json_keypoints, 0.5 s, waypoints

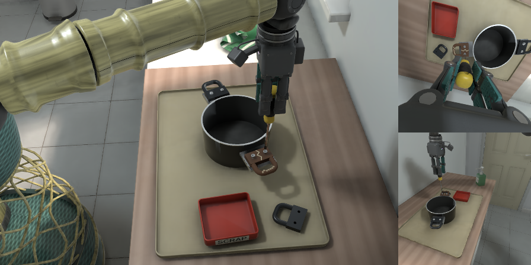R 863 -47 243, 1 0 -100, -19 98 -1, 27. Camera 845 -688 836, -13 67 -73, 99 14 -5
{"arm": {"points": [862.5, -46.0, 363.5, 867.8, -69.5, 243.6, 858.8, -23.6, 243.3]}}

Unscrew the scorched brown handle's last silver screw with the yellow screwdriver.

{"arm": {"points": [861.4, -48.6, 362.8, 846.8, -60.0, 242.8, 876.6, -37.2, 242.9]}}
